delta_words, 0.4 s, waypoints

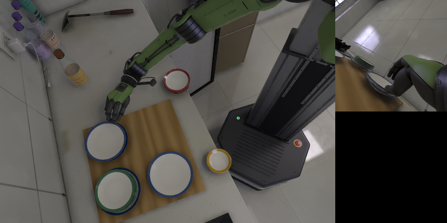R -287 785 342, -35 63 -69, -28 -78 -56, 24, tips 15 26 124, 23 65 125, 6 65 125, -10 41 63. Base. Camera 1254, -10 90 42, 99 11 0

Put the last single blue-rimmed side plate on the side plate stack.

R right 39 up 38 near 9 tipaway 5 ccw 13 tipright 2 close 1t500502501i500500500m500501500r500499503 B500500500
